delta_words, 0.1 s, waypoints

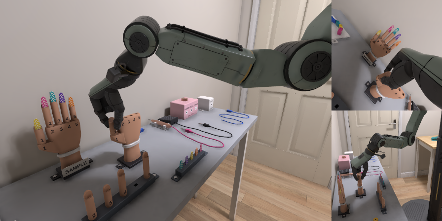R -160 190 454, 3 99 15, -90 -4 43, 4, tips 19 40 148, 21 72 150, 8 54 76, -13 52 67. Base. Camera 349, 0 32 95, 100 2 0

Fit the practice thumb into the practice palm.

R right 0 ccw 1 close 4t500499500i501500500m500499501r500499501
